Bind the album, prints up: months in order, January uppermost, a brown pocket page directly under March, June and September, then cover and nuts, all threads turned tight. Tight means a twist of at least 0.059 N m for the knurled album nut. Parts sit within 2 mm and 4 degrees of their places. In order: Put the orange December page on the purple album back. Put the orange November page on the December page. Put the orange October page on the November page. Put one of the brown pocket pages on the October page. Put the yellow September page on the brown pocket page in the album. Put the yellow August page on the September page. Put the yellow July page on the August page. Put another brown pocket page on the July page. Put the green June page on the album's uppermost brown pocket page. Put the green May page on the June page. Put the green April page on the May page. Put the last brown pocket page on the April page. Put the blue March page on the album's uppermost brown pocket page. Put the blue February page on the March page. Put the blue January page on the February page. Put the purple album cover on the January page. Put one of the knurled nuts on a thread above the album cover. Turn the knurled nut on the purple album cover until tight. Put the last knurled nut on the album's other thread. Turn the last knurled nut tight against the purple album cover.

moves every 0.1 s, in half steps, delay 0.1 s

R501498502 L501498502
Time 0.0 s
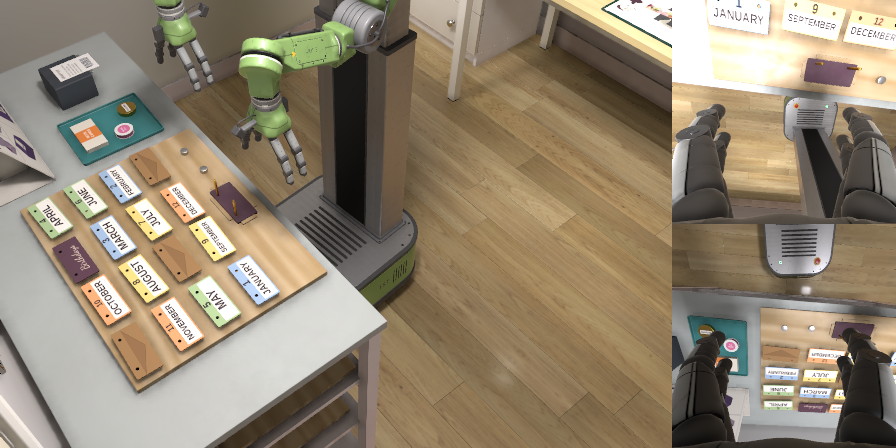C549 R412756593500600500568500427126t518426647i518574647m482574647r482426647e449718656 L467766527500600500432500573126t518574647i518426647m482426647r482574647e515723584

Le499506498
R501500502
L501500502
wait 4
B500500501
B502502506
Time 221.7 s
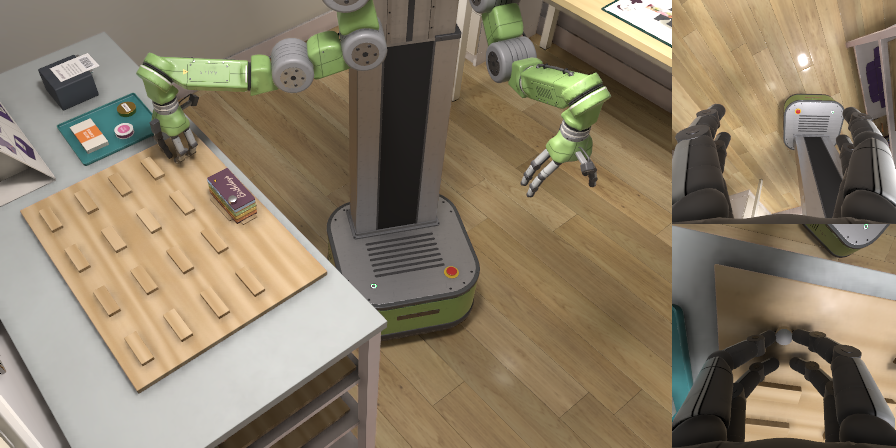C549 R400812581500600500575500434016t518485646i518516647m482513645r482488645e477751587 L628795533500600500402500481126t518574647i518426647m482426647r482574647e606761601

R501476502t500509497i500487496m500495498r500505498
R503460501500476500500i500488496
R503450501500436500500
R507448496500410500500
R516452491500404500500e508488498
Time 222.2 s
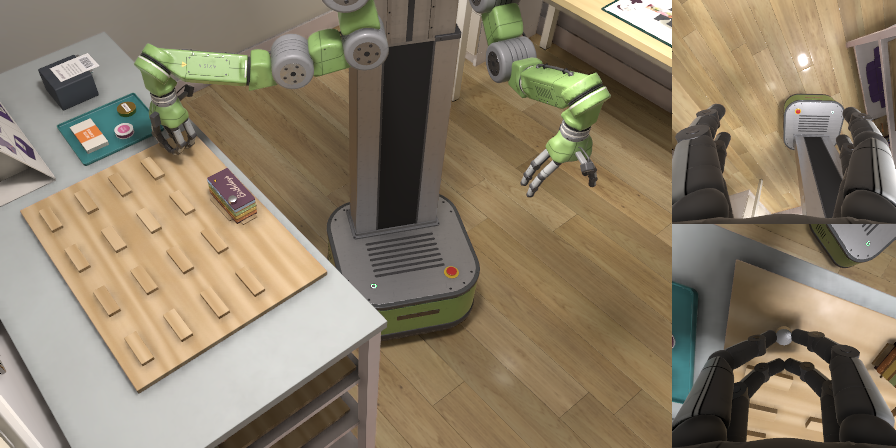C549 R400804581500600500592500461014t518485647i518516647m482507643r482493643e477745587 L628795533500600500402500481126t518574647i518426647m482426647r482574647e606761601

R528462481499402498500e516508495
R538476474502400499500e525512495
R542486469500400500500e532508495
R544494468499402498500e532510495
R545500470499400498500e533514497
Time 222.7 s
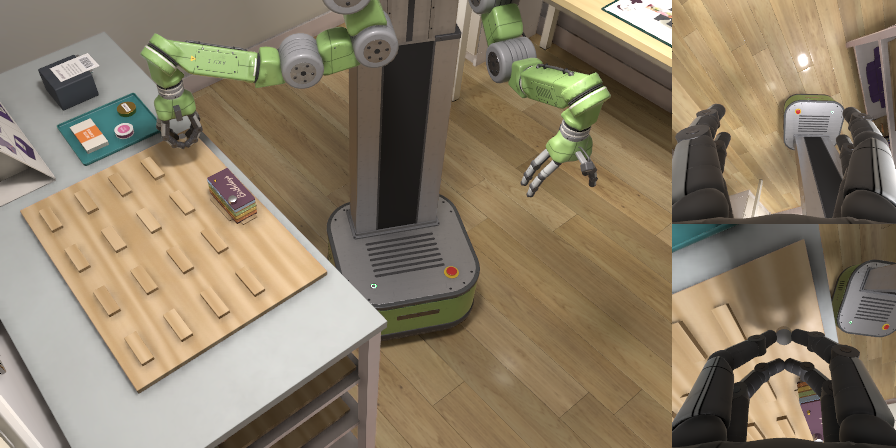C549 R408796575500600500591500542014t518485647i518516647m482507643r482493643e483747586 L628795533500600500402500481126t518574647i518426647m482426647r482574647e606761601

R545500470500400500500e533514497 Le500498500
R544500468500400500500e534512499 Le500496500
R544500468499402498500e530508499 Le500496500
R545500470501402497500e531506501 Le500496500
R545500470500402500500e532502503
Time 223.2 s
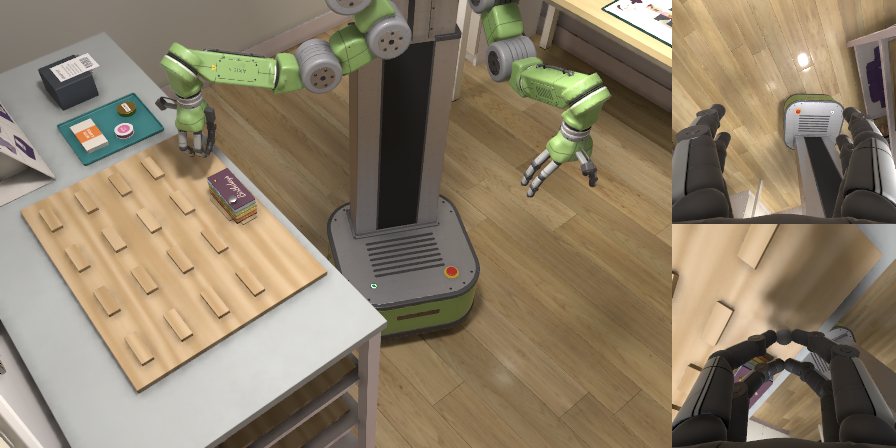C549 R421796565500600500510500600014t518485647i518516647m482507643r482493643e494751586 L628795533500600500402500481126t518574647i518426647m482426647r482574647e606760601

R544500468499402498500e530500504
R544500468499400498500e528496505
R543500471499414498500e526500506
R538502474499438498500e522502506
R528502481499460498500e514500504
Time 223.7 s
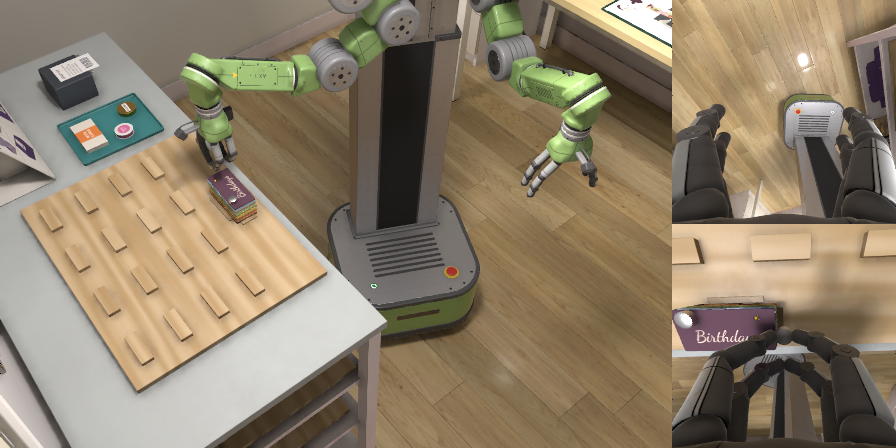C549 R433797556500600500431500572014t518485647i518516647m482507643r482493643e502751587 L628796533500600500402500481126t518574647i518426647m482426647r482574647e606760601

Re505500501
hold
hold
hold
R500498500500500500500
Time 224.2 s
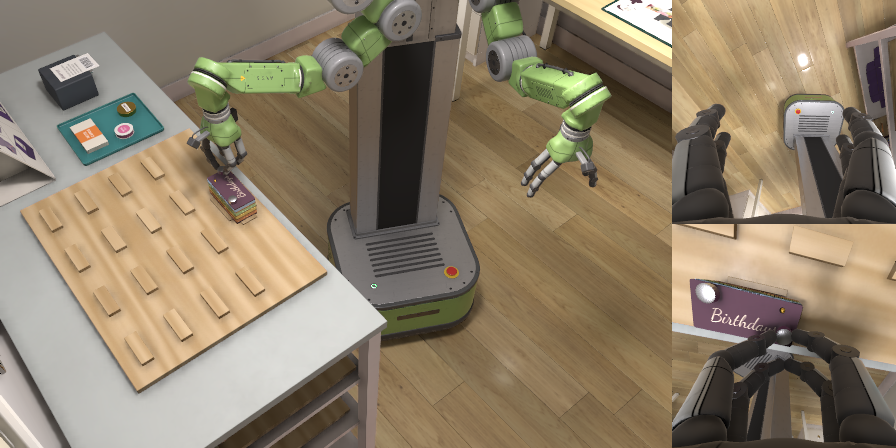C549 R435797555500600500423500563014t518485647i518516647m482507643r482493643e502751587 L628795533500600500402500481126t518574647i518426647m482426647r482574647e606760601

hold
hold
hold
R493500492
R485502481
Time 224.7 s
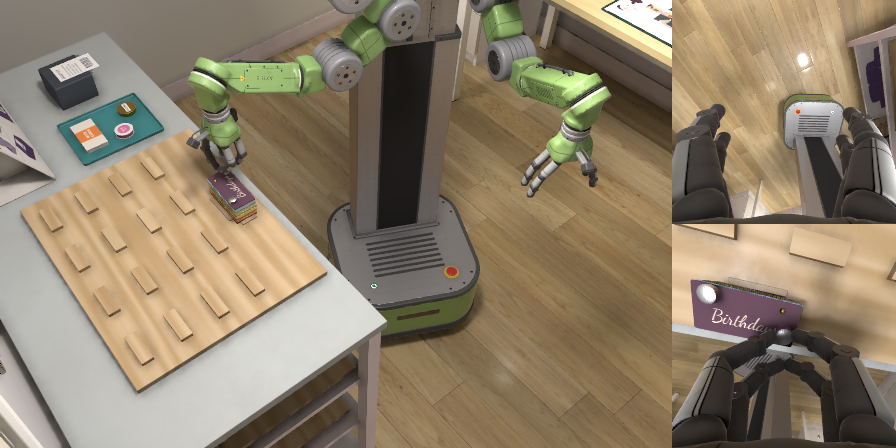C549 R435797554500600500423500563014t518485647i518516647m482507643r482493643e502751587 L628795533500600500402500481126t518574647i518426647m482426647r482574647e606760601

R483502478
R485500478
R491498489
hold
R501500502
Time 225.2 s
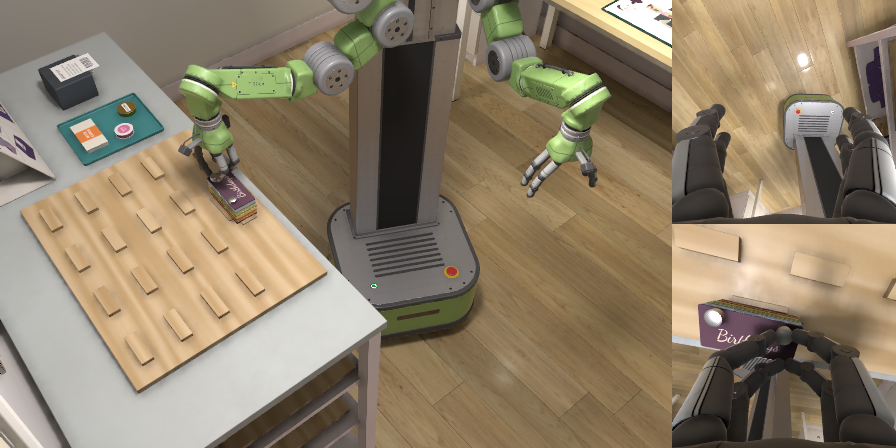C549 R431797549501600500423500563014t518485647i518516647m482507643r482493643e497751584 L628795533500600500402500481126t518574647i518426647m482426647r482574647e606760601

hold
hold
hold
R501502502
R501504502
R501504502
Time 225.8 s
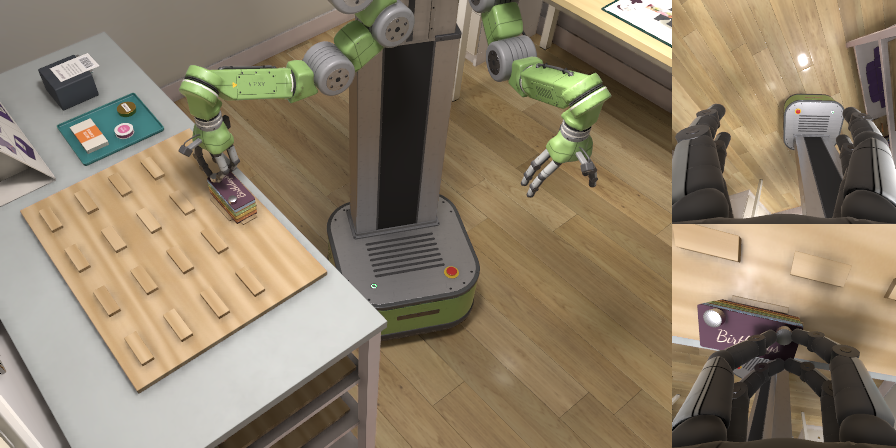C549 R432798549501600500423500563014t518485647i518516647m482507643r482493643e497752585 L628795533500600500402500481126t518574647i518426647m482426647r482574647e606760601

R499504503
R499504503
hold
R500500500
hold
hold
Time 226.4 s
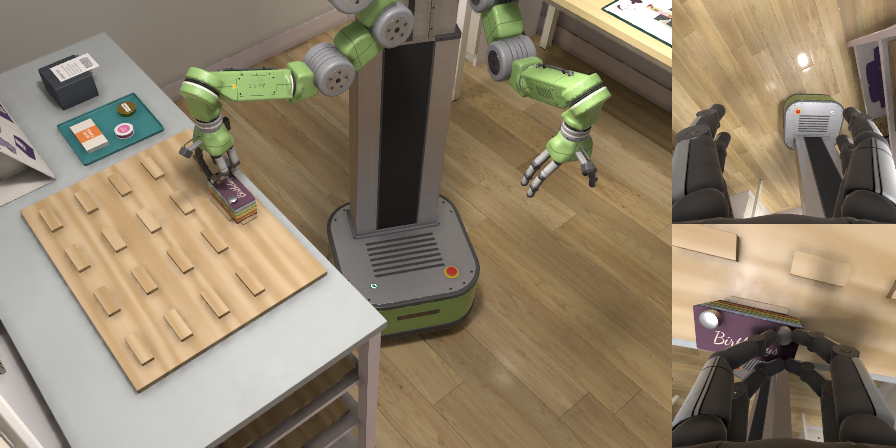C549 R431799549500600500423500563014t518486647i518516647m482507643r482493643e497752585 L628795533500600500402500481126t518574647i518426647m482426647r482574647e606760601

hold
R504500500500524500500t500507497m500498499r500502499
R507500496500550500500i500489496m500499500r500501500
R508500491500578500500t500506498i500490496
R509500488500600500500m500500501r500500501
R505500485500610500500
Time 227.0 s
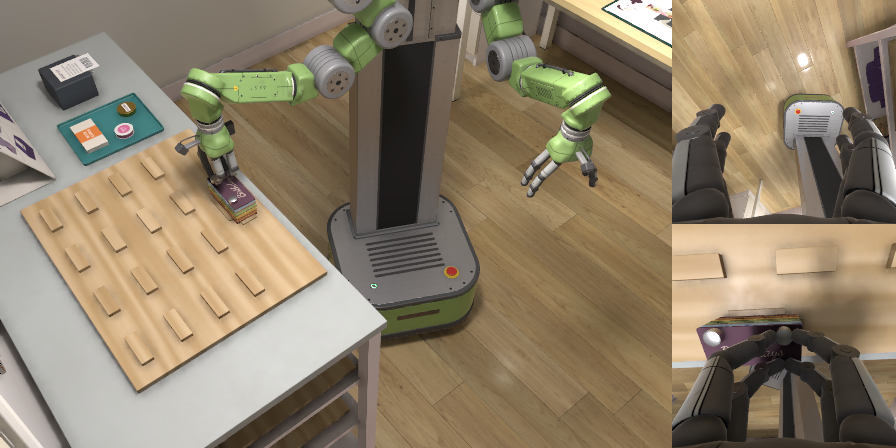C549 R432799548500600500450500586014t518485646i518516647m482507644r482493644e497754584 L628795533500600500402500481126t518574647i518426647m482426647r482574647e606760601

R502500483500612500500t501506498i500491497
R497500483500612500500r500500499e490510490
R494500485500610500500e491502492
R491500489500612500500t500505498m500500499e488500491
R490500490500612500500e486500492
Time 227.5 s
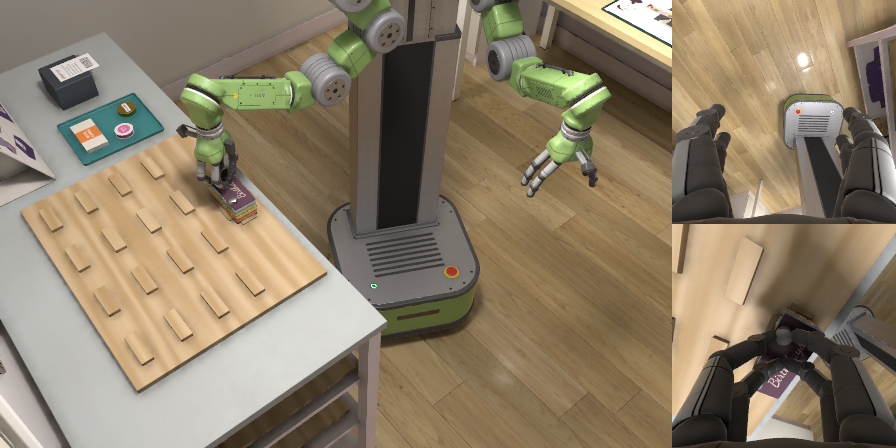C549 R432799543500600500559500581015t519485647i518516647m482508644r482492644e494758582 L628795533500600500402500481126t518574647i518426647m482426647r482574647e606760601

R486500492500612500500e486500492
R484500496500612500500e486500492
R484498500500612500500e487500494
R483500503500612500500e488502495
R483500507500612500500e489502497
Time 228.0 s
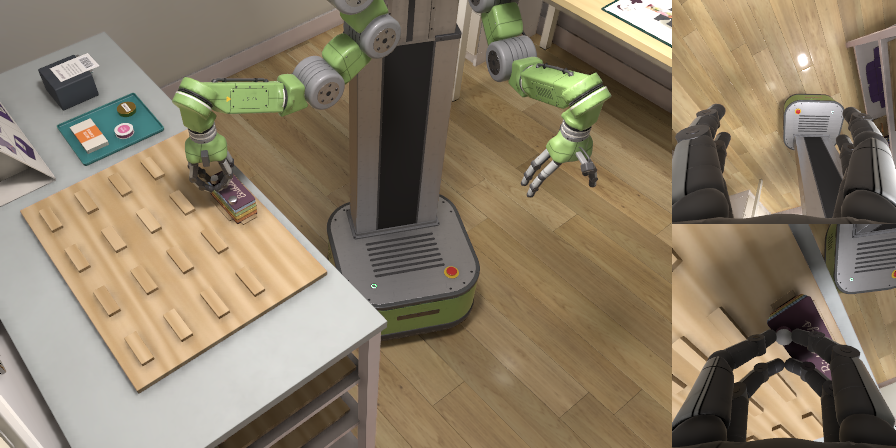C549 R428799541501600500599499489015t519485647i518516647m482508644r482492644e490758579 L628795533500600500402500481126t518574647i518426647m482426647r482574647e606760601

R485498511501612502500e492502498
R486498512501612502500e496500500
R490500515498612501500e497502502 Le500498500
R494500517498612501500e500500504
R498498520500612500500e503500505
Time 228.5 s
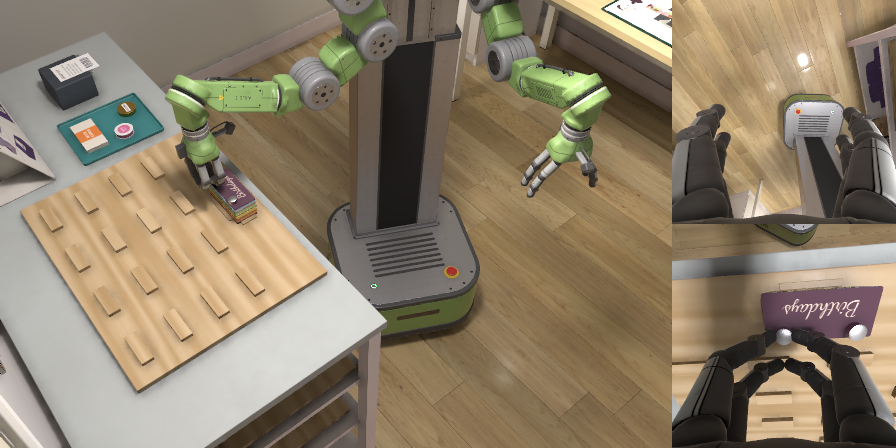C549 R424799544500600500538500408015t518485647i518516647m482508644r482492644e489758580 L628795533500600500402500481126t518574647i518426647m482426647r482574647e606760601

R500498521500612500500e506500506
R504500519500612500500e508500507
R507500517500612500500e511500507
R512498516500612500500e511502507
R514498513500612500500e514502508
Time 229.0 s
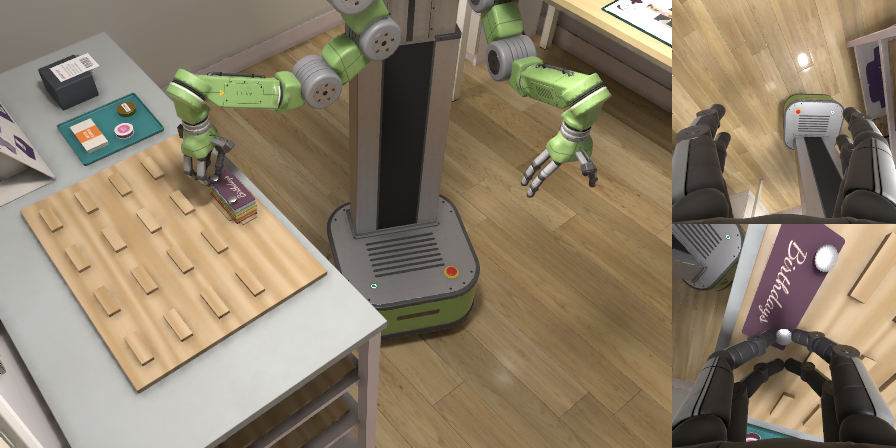C549 R425799549500600500438500421015t518485647i518516647m482508644r482492644e491758582 L628795533500600500402500481126t518574647i518426647m482426647r482574647e606760601

R515500510500608500500e514500508
R513500506500592500500e512500505
R512498505500570500500
R508498502500540500500
hold
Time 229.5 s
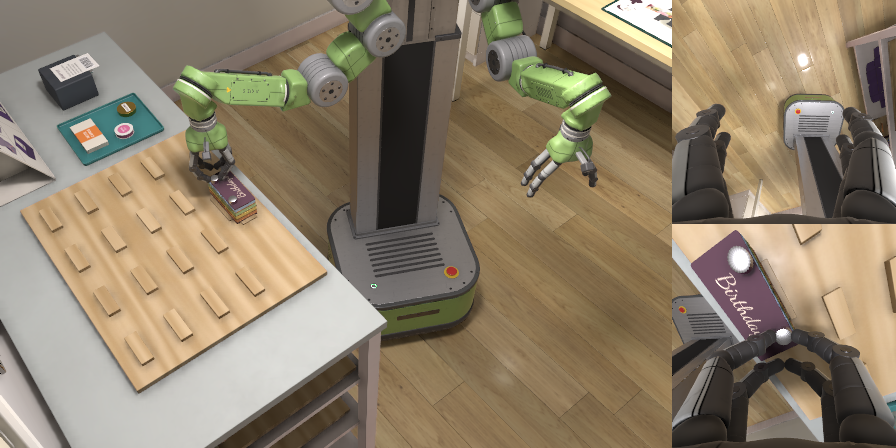C549 R428799550500600500400500493015t518485647i518516647m482508644r482492644e494759583 L628795533500600500402500481126t518574647i518426647m482426647r482574647e606760601

hold
Rt500504499i501494498
Rt500501499i500498499
R501500502500498500500t500499500i500501500m500501500r500499500
Rt500499500i500501500m500502500r500498500
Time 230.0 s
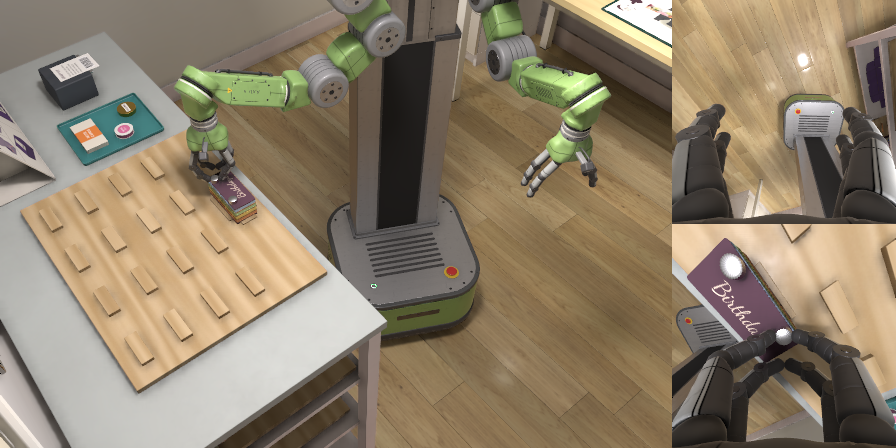C549 R428799550500600500400500495016t518484647i518516647m482508644r482492644e494759583 L628795533500600500402500481126t518574647i518426647m482426647r482574647e606760601

R499496503500498500500t500498500i500502500m500503500r500497500
R499494503500496500500t500497500i500502500m500503500r500497500
R498492501500484500500t500496500i500504500m500506501r500494501
R496492500500464500500i500503500m500508502r500492502
R490494499500434500500m500508502r500492502
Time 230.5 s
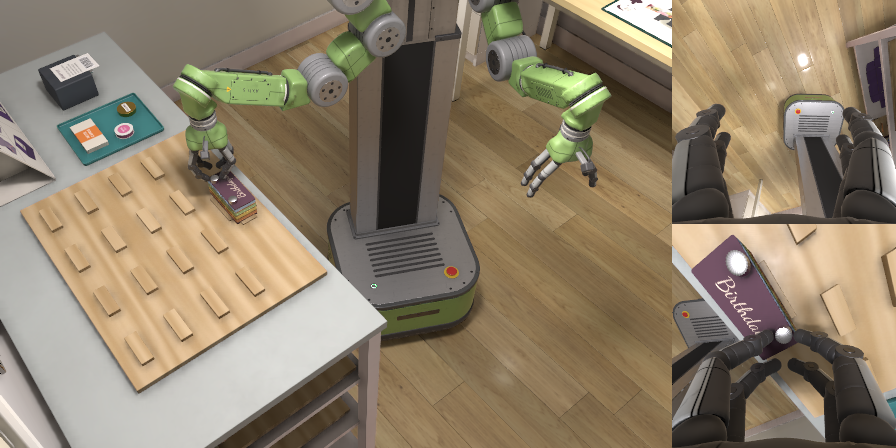C549 R428798550500600500402500480025t518480647i518520647m482514644r482486644e493758583 L628795533500600500402500481126t518574647i518426647m482426647r482574647e606760601

R486496496500406500500m500506502r500494502
R487498494500394500500m500504501r500496501
R490498490500390500500
R492498486500390500500e495476496
R494498485498392501500
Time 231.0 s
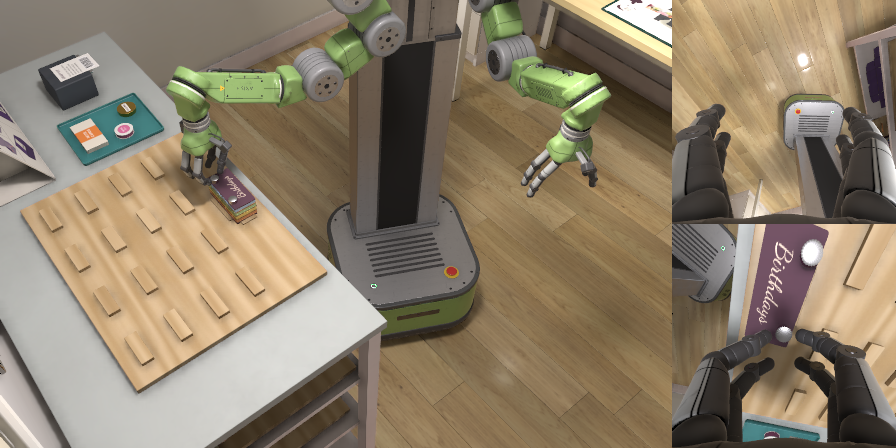C549 R424797548500600501461501408026t518479647i518521647m482520646r482480646e491752581 L628795533500600500402500481126t518574647i518426647m482426647r482574647e606760601

R498498485498392501500
R501498486500390500500e497496495
R504498486500392500500e497502495
R508498486500392500500e501502497
R512498489500390500500e504500500
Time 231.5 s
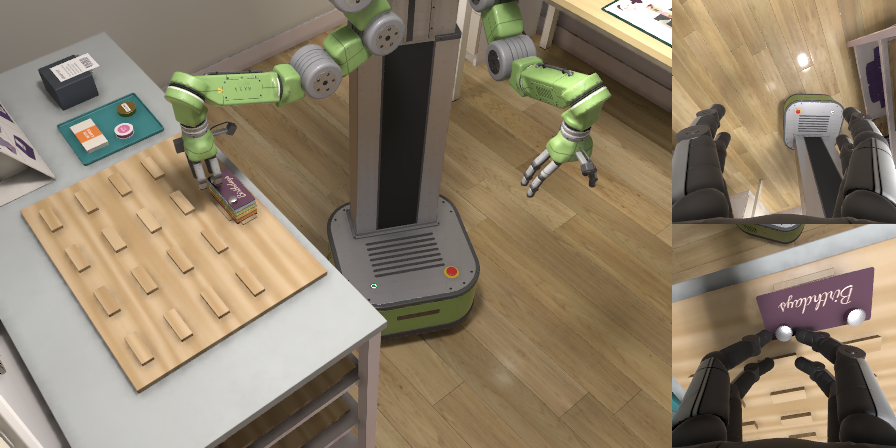C549 R424797544500600500550500414026t518479647i518521647m482521646r482480646e490750580 L628795533500600500402500481126t518574647i518426647m482426647r482574647e606760601

R514498492500390500500e507502500
R516498495500392500500e508506502
R517498497499392498500e509506504
R518498499499390498500e512502505
R518500503500390500500e513502506
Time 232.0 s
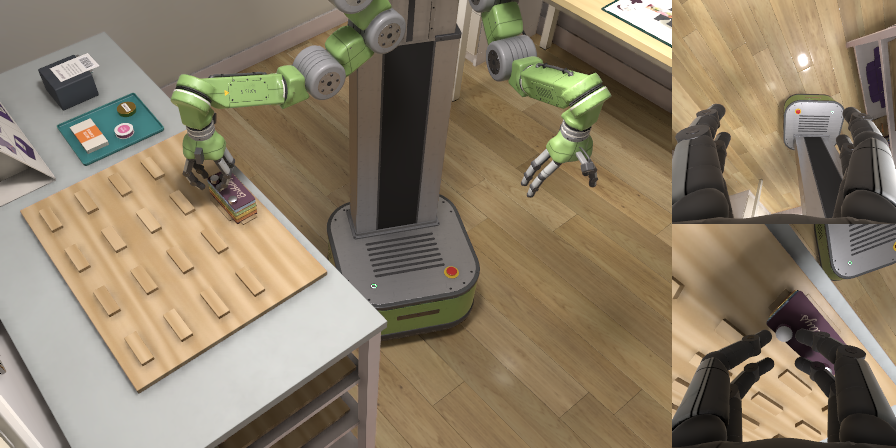C549 R428797541500600500600500499026t518479647i518521647m482521646r482480646e492751580 L628795533500600500402500481126t518574647i518426647m482426647r482574647e606760601

R516498507500392500500e514502508
R516498512500390500500e514502508
R512498514500390500500e512504509
R511500515500390500500e512504509
R507500517500392500500e509502508
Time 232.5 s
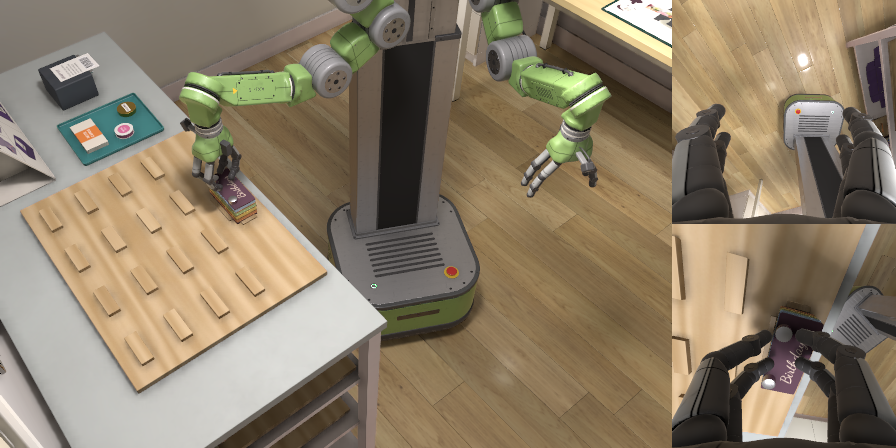C549 R432797544500600500552500586026t518479647i518521647m482521646r482480646e496752583 L628795533500600500402500481126t518574647i518426647m482426647r482574647e606760601

R504500519500390500500e508502507
R499498519500390500500e506500506
R497498518500392500500e503498505
R496502516500402500500e499500503
R494504513500416500500e498500501
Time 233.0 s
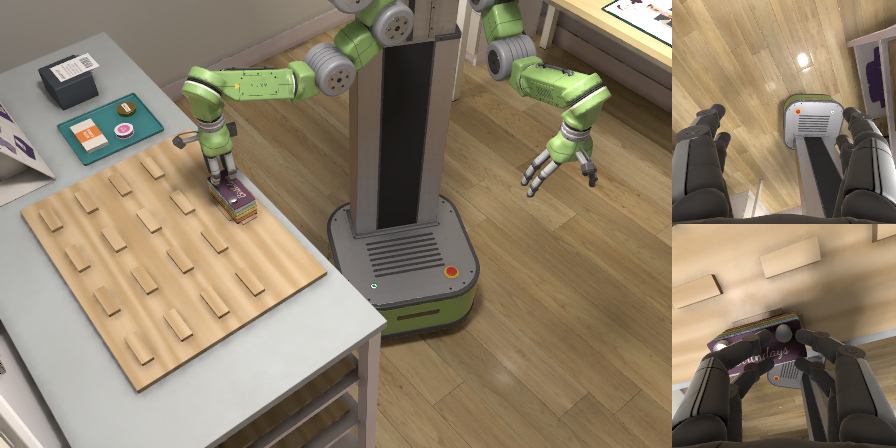C549 R432797548500600500454500589026t518479647i518521647m482521646r482480646e498752584 L628795533500600500402500481126t518574647i518426647m482426647r482574647e606760601

R496506509500438500500
R497506506500462500500
R498504504500484500500
R498500501500496500500
R501498502
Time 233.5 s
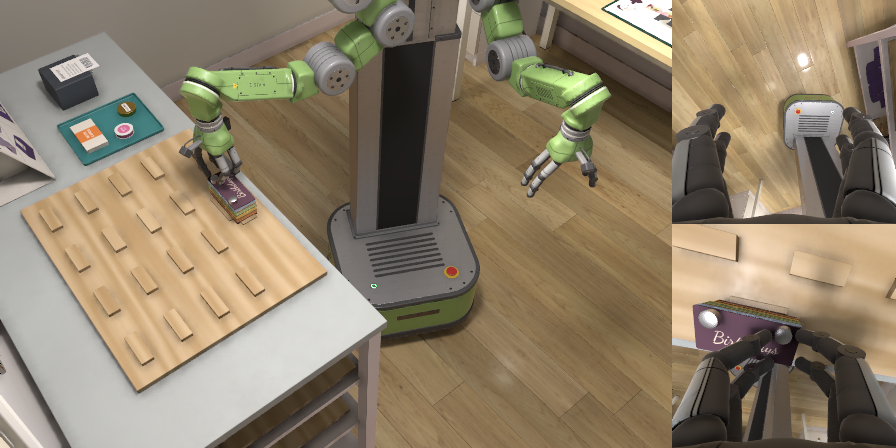C549 R431799549500600500423500563026t518479647i518521647m482521646r482480646e498752585 L628795533500600500402500481126t518574647i518426647m482426647r482574647e606760601

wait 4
Rt500505500i500494500m500496501r500504501
R501500502500502500500
Rt500505500m500495500r500504500
R500500500500504500500t500502499i500497499m500497499r500503499
R502500499500512500500t500505498i500493497m500493497r500507497
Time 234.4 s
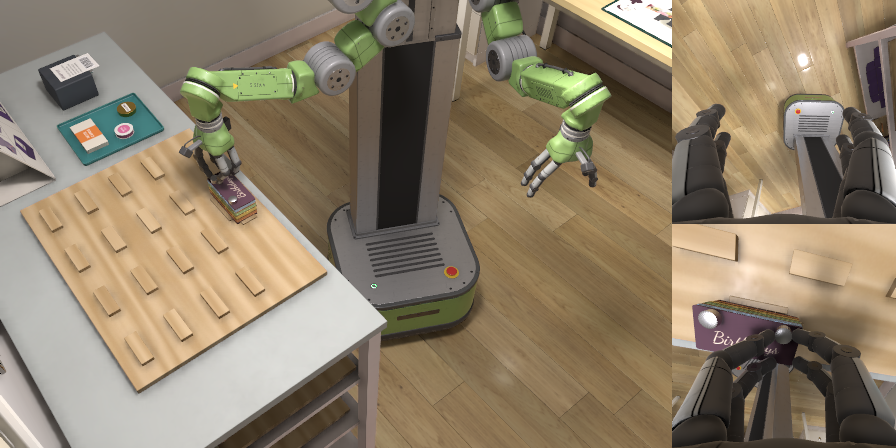C549 R431799549500600500423500564017t518484647i518516647m482517647r482483647e498752585 L628795533500600500402500481126t518574647i518426647m482426647r482574647e606760601

R503500498500528500500t500505498i500492497m500493497r500507497
R506500494500564500500t500505498r500506498
R507498489500596500500
R507498484500610500500t500505498
R504500484500614500500
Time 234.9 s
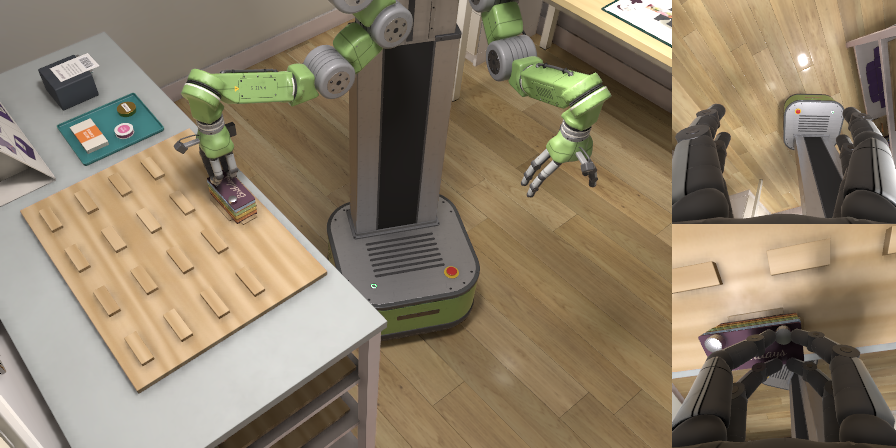C549 R433799547500600500470500595015t518484646i518515646m482510644r482491644e497756584 L628795533500600500402500481126t518574647i518426647m482426647r482574647e606760601

R500500484500614500500
R495498484500616500500e488510491
R492498486500616500500e489502493
R490498490500614500500e489498493
R486498492500614500500e489498493
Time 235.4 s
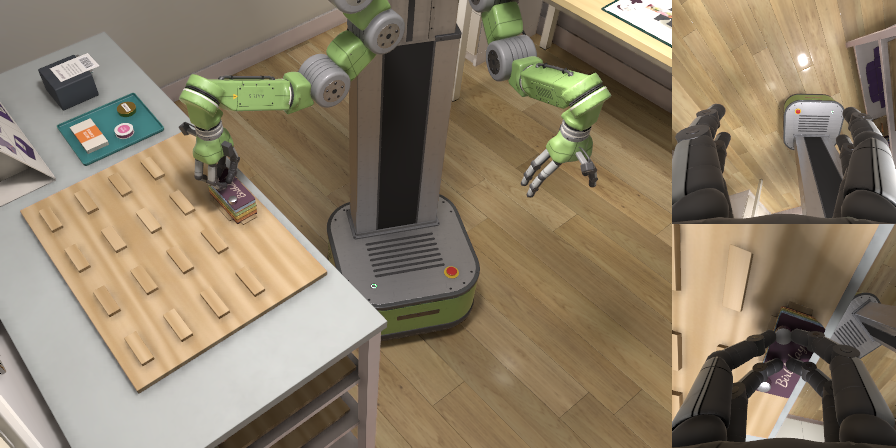C549 R432799543500600500570499571015t518485646i518515646m482509644r482491644e494758581 L628795533500600500402500481126t518574647i518426647m482426647r482574647e606760601

R485498495501614502500e486500492
R483500498501614502500e487502494
R483498503498614501500e488498495
R485498506498614501500e489498497
R484498509500614500500e489502497
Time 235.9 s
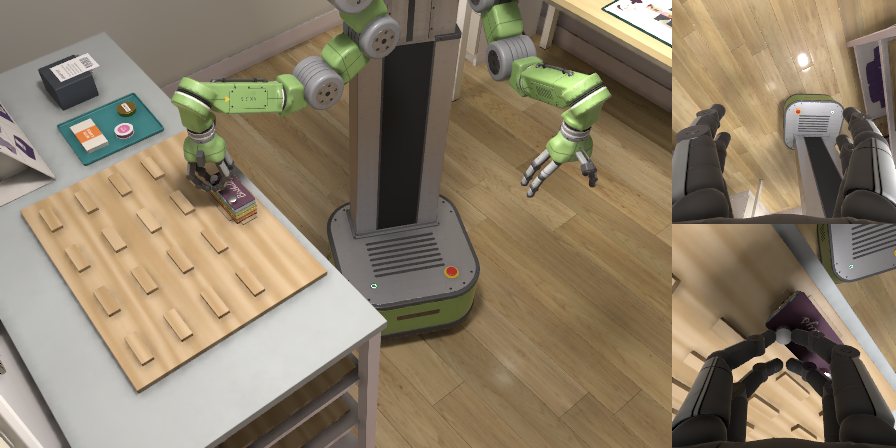C549 R428799542500600500598500482015t518485646i518515646m482509644r482491644e491758580 L628795533500600500402500481126t518574647i518426647m482426647r482574647e606760601

R486498512500614500500e490502499
R490498515500614500500e497500502
R494498517500614500500e500500504
R497498518500614500500e500502504
R501500518500614500500e506502506
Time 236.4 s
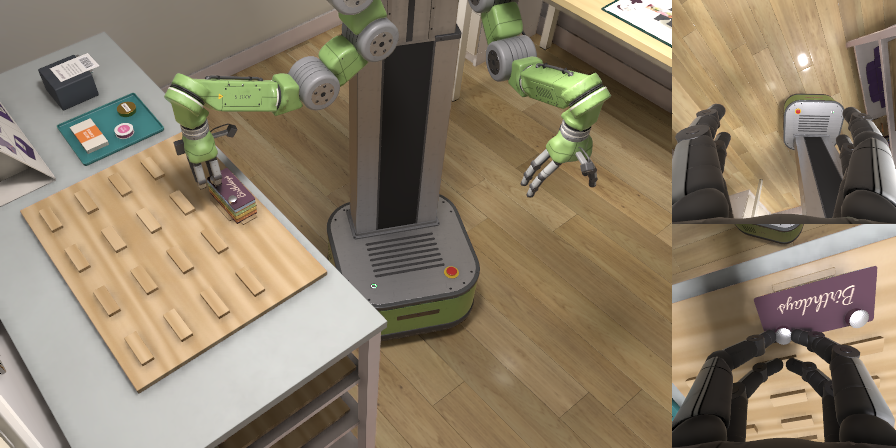C549 R424799545500600500531500405015t518485646i518515646m482509644r482491644e489758580 L628795533500600500402500481126t518574647i518426647m482426647r482574647e606760601

R504500519500614500500e508500507
R508498518500614500500e511498507
R510498517501614502500e514500508
R512498514500614500500e514500508
R515498510500612500500e513500506
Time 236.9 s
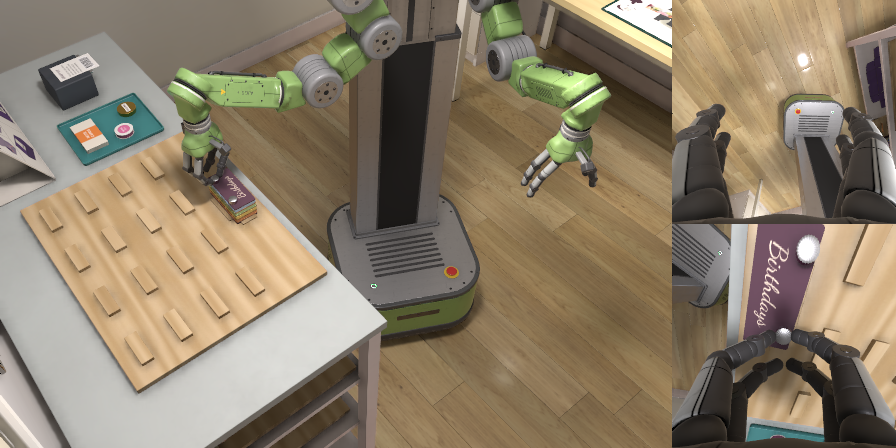C549 R425799549500600500431500428015t518485646i518515646m482509644r482491644e491758582 L628795533500600500402500481126t518574647i518426647m482426647r482574647e606760601

R514498508500594500500e513498506
R512498505500570500500
R506500503500538500500
R503500501500512500500
R501498502
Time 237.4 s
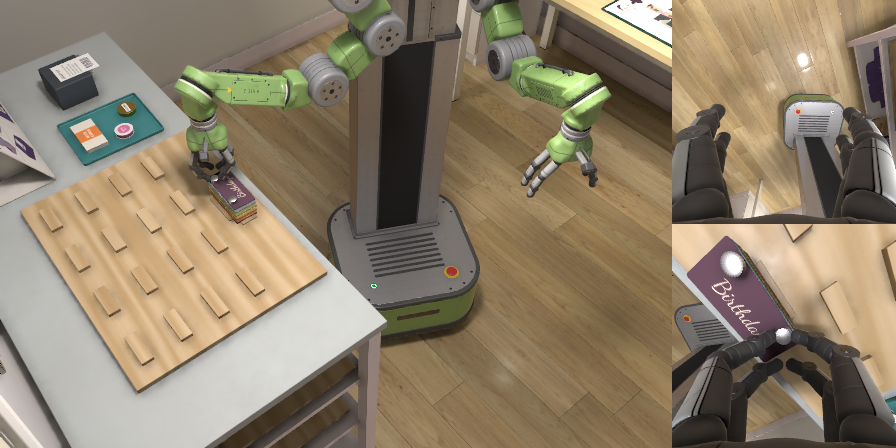C549 R428799551500600500400500495015t518485646i518515646m482509644r482491644e494759583 L628795533500600500402500481126t518574647i518426647m482426647r482574647e606760601

R501498502
Rt500504499i500494498
Rt500501500i500498500
Rt500499500i500501500m500501500r500499500
R501498502500498500500t500499500i500501500m500502500r500498500
Rt500498499i500502499m500503500r500497500
R501496502500498500500t500497499i500502499m500503500r500497500
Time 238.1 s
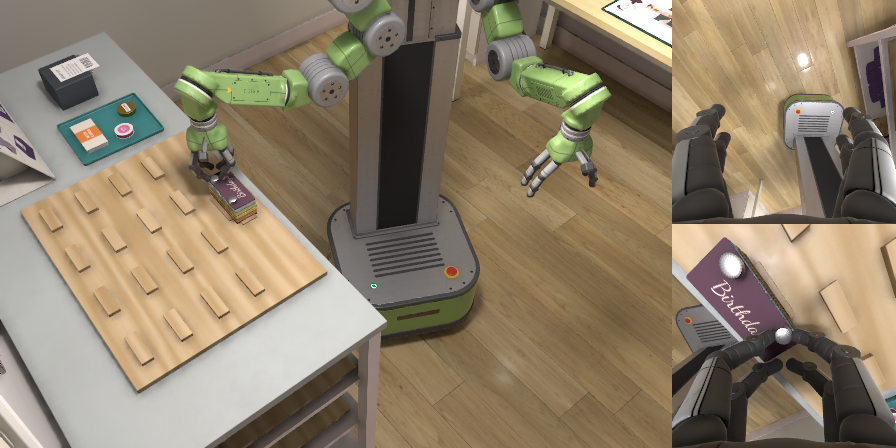C549 R428799551500600500400500494018t518483647i518517647m482510644r482490644e494759583 L628795533500600500402500481126t518574647i518426647m482426647r482574647e606760601

R500494500500496500500t500497500i500503500m500503500r500497500
R498492501500484500500m500504501r500495501
R494492501500464500500m500506502r500494502
R490494499500434500500i500502500m500506502r500494502
R488496495500406500500t500499500m500505502r500495502
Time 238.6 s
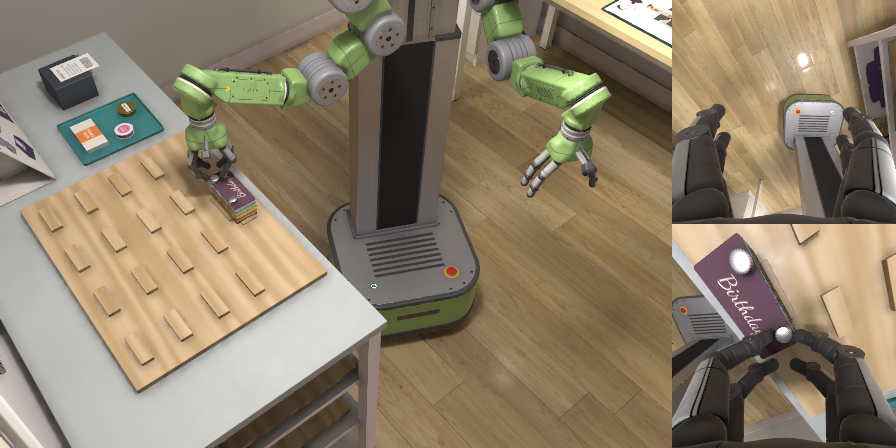C549 R428798550500600501402500480024t518480646i518520646m482515645r482485645e493757583 L628795533500600500402500481126t518574647i518426647m482426647r482574647e606760601

R487498494500394500500i500501500
R490498490500392500500
R492498486500390500500m500501500r500499500
R495500487499390498500m500501500r500499500
R496498486499390498500
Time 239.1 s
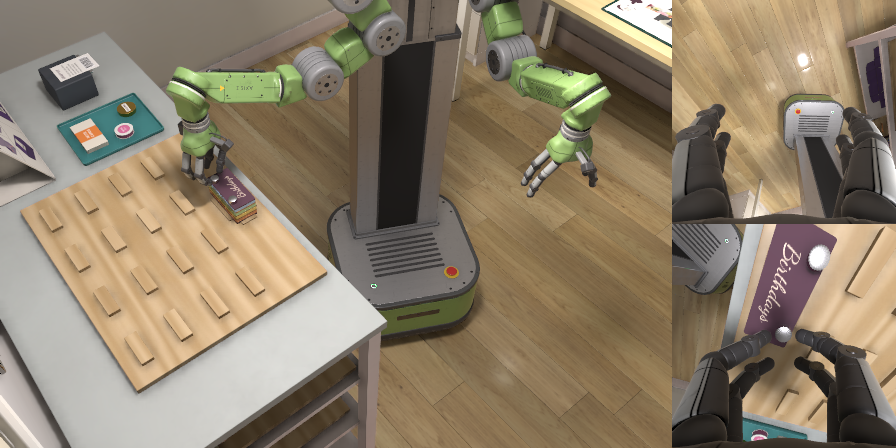C549 R424797548500600501461501408026t518479646i518521646m482520646r482480646e491752581 L628795533500600500402500481126t518574647i518426647m482426647r482574647e606760601

R501498486498390501500e498494497
R505498485498392501500e501500497
R511500487500392500500e502500496
R512498489500392500500e503502498
R514498492500392500500e507502500
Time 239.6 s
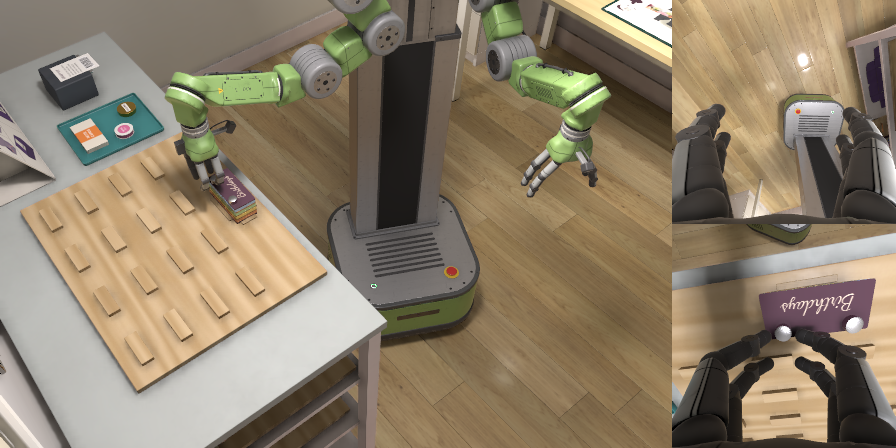C549 R425797543500600500559500419026t518479646i518521646m482521646r482479646e490750580 L628795533500600500402500481126t518574647i518426647m482426647r482574647e606760601

R515498494500390500500e508500502
R517498497500390500500e509502504
R517500502499390498500e512506505
R516500504499392498500e513504506
R516500507500390500500e514502508
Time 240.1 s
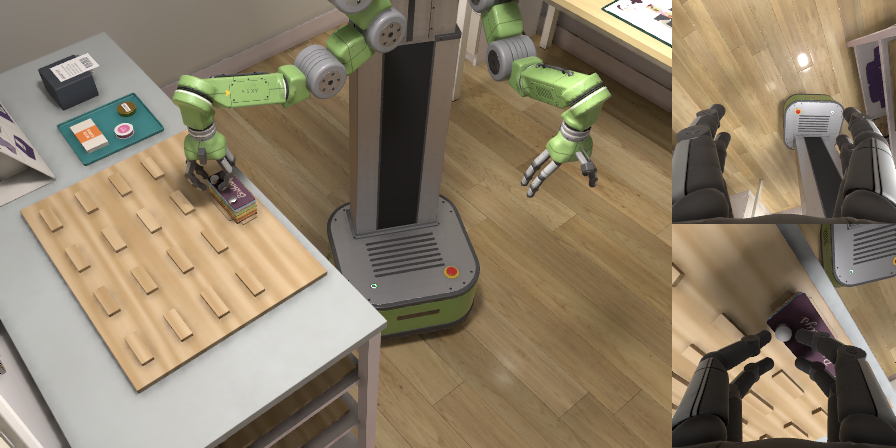C549 R429797542500600500598500520026t518479646i518521646m482521646r482479646e493751581 L628796533500600500402500481126t518574647i518426647m482426647r482574647e606760601

R515498510500390500500e514502508
R512498514500390500500e512504509
R509498516500392500500e512504509
R507498517500390500500e509500508
R506498518500390500500e508502507
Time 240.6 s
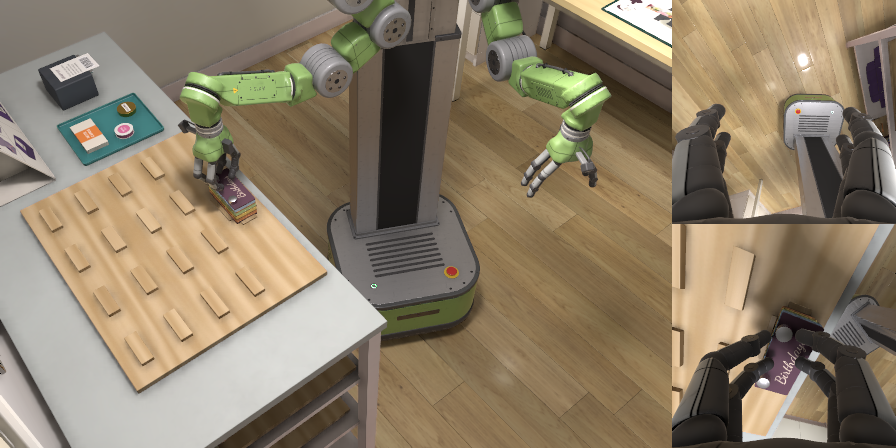C549 R432797544500600500543500590026t518479646i518521646m482521646r482479646e496752583 L628796533500600500402500481126t518574647i518426647m482426647r482574647e606760601

R502500520499390498500e506502506
R497500518499392498500e502500503
R495502515500402500500e501498502
R494506513500416500500e501496502
R494506510500440500500
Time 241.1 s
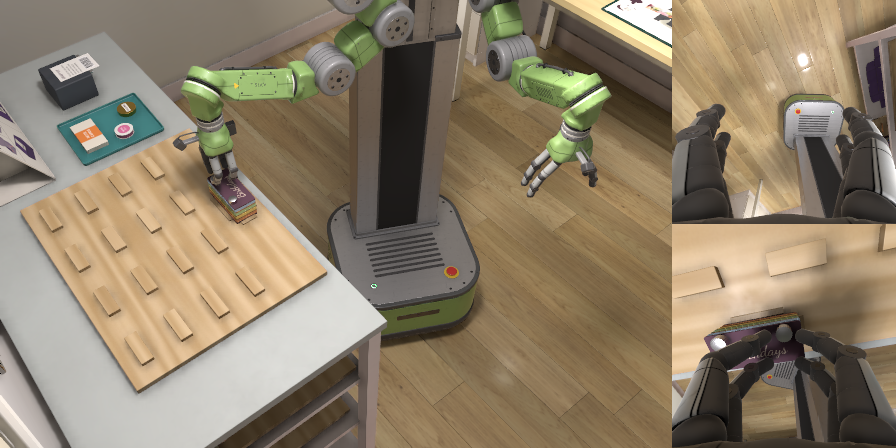C549 R432798549500600500440500580026t518479646i518521646m482521646r482479646e498751585 L628795533500600500402500481126t518574647i518426647m482426647r482574647e606760601

R497506506500462500500
R499504503500482500500
hold
hold
hold
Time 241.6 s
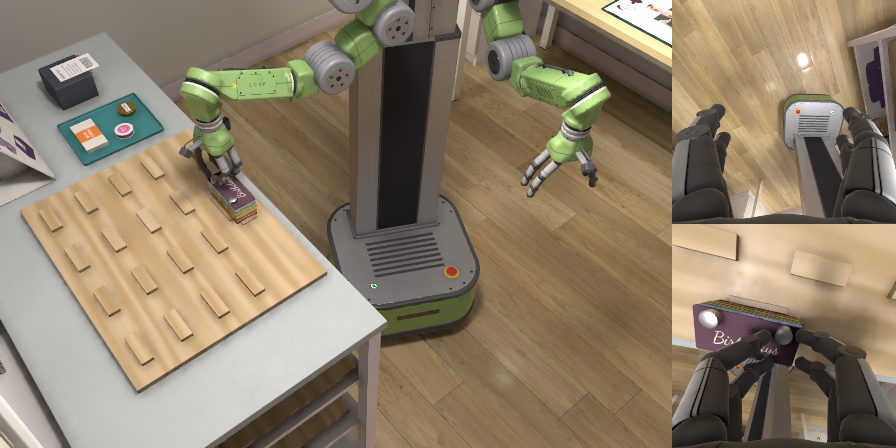C549 R431799549500600500423500563026t518479646i518521646m482521646r482479646e498751585 L628795533500600500402500481126t518574647i518426647m482426647r482574647e606760601

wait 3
Rt500504500i500495500m500495500r500505500
R501498502500502500500
Rt500504500
R501500502500504500500t500504500i500496500m500496500r500504500
R503500501500512500500t500502500i500496499m500496499r500504499
R503500498500528500500t500504498i500493497m500493497r500507497
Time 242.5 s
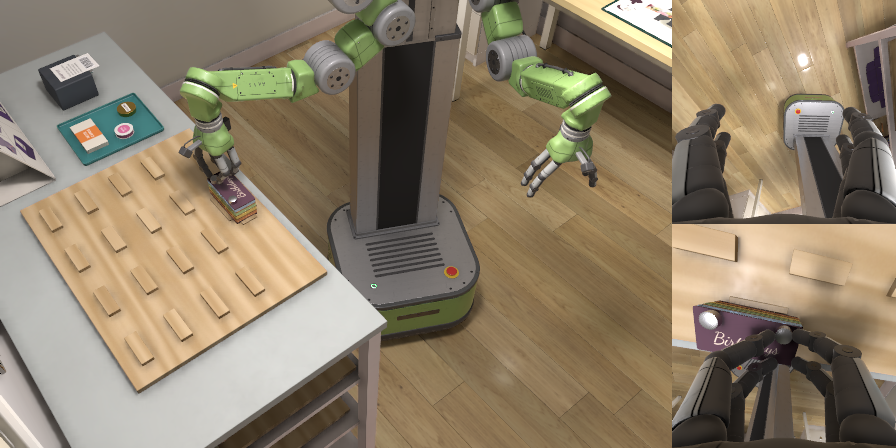C549 R431799549500600500425500566017t518484646i518517647m482515647r482485647e498751585 L628795533500600500402500481126t518574647i518426647m482426647r482574647e606760601

R506500494500564500500i500493497
R507500489500596500500t500505498i500492497m500495498r500506498
R507498484500610500500r500503500
R504498484500614500500i500493498m500498500
R500498484500614500500t500505499
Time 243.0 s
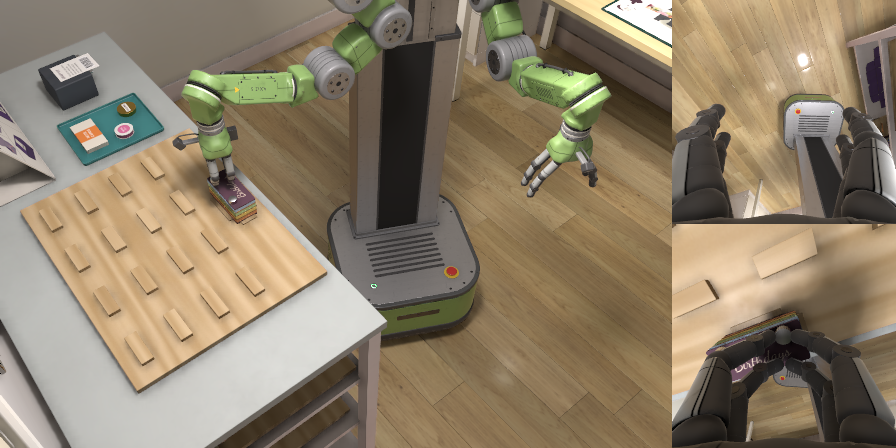C549 R433799546501600500491500600015t518484646i518515646m482508644r482492644e497756584 L628795533500600500402500481126t518574647i518426647m482426647r482574647e606760601

R495498484501614502500
R492498486501614502500e488506491
R489498488500614500500e488500491
R486498492498614501500e486498492
R485500495498614501500e487498494
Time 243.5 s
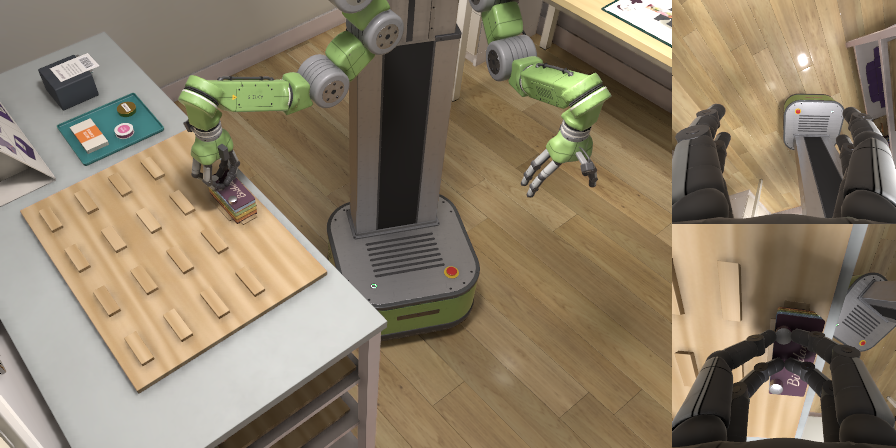C549 R431799542500600501577499563015t518484646i518516646m482508644r482492644e493758581 L628795533500600500402500481126t518574647i518426647m482426647r482574647e606760601

R483498498500614500500e487498494
R483498503500614500500e485500495
R485498506500614500500e488500495
R485500511500614500500e490500499
R486498512500614500500e493500500
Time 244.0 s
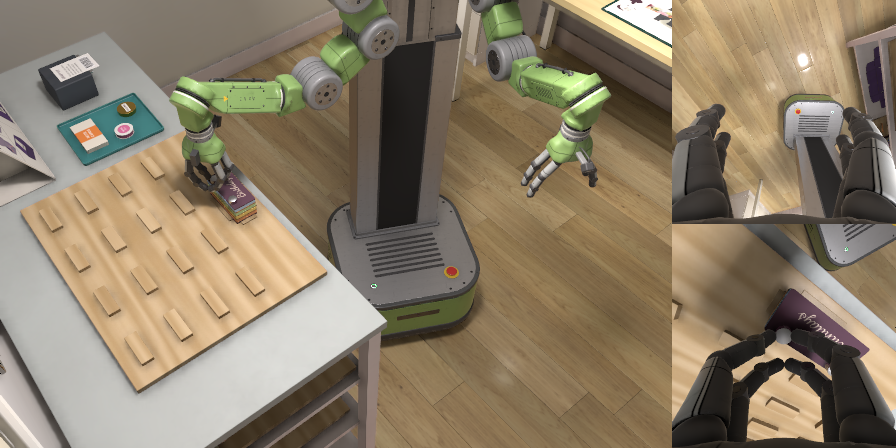C549 R427799542500600500592500461015t518484646i518516646m482508644r482492644e490758579 L628795533500600500402500481126t518574647i518426647m482426647r482574647e606760601

R490498515500614500500e496502500
R494498517501614502500e499502503
R497498518501614502500e503498505
R499498519500614500500e506498506
R504498519500612500500e507502508
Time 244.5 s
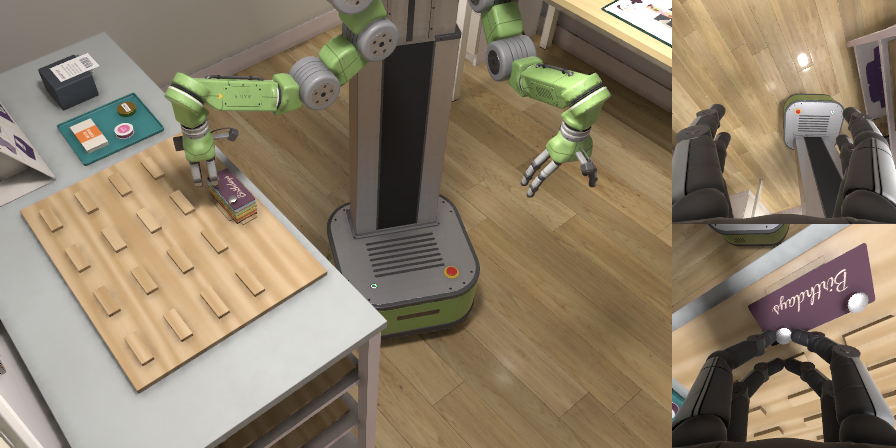C549 R424799546500600501509501400015t518484646i518516646m482508644r482492644e489758580 L628795533500600500402500481126t518574647i518426647m482426647r482574647e606760601

R508498518500614500500e509504508
R512498516500614500500e512502509
R512498514500614500500e514500508
R513500511500612500500e517500509
R514500508500594500500t500506498i500492498m500499500r500501500e513502506
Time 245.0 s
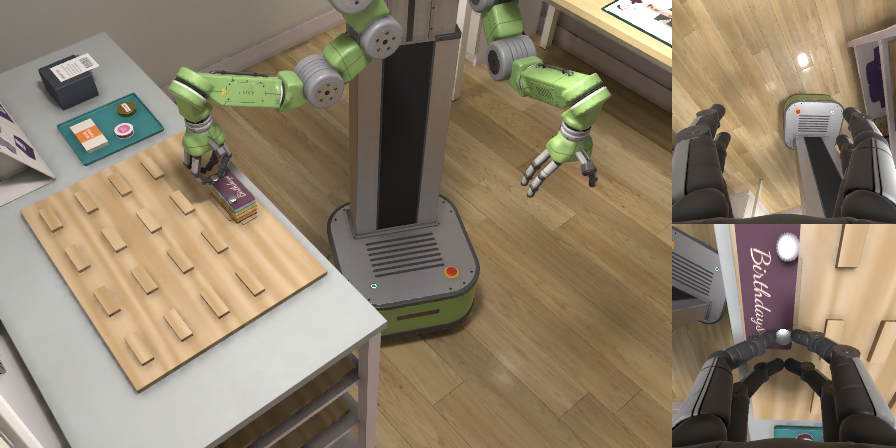C549 R426799550500600500411501454015t518484646i518515646m482508644r482492644e493758583 L628795533500600500402500481126t518574647i518426647m482426647r482574647e606760601

R512498505500570500500e509504504
R508498502500540500500
hold
R499500503
Rt501505498
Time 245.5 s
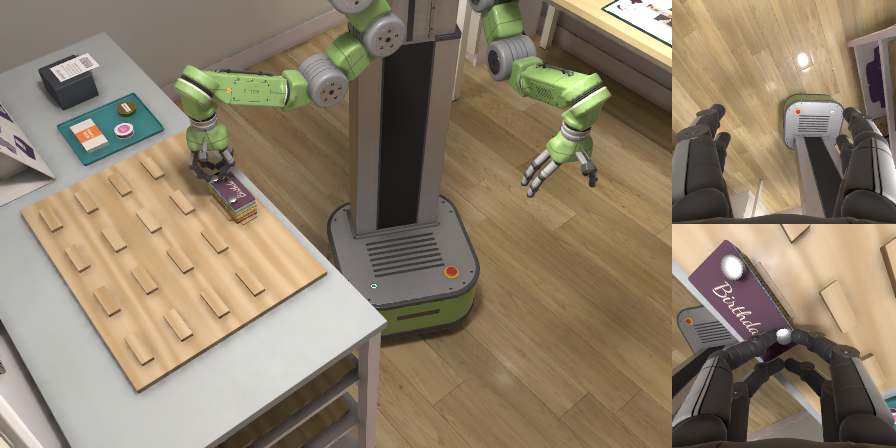C549 R428799550500600500400500496015t518485646i518516647m482507644r482493645e494759583 L628796533500600500402500481126t518574647i518426647m482426647r482574647e606760601

Rm500501500r500500499
Ri499493498r500499500
Rt500505499
Rt500505498i499492497m500499500r500501500
Rt500506498
hold
R502500503500502500500i499492497
R504500502500516500500
R504500502500526500500
R504500502500518500500t500504498i499493498m500501500r500499500
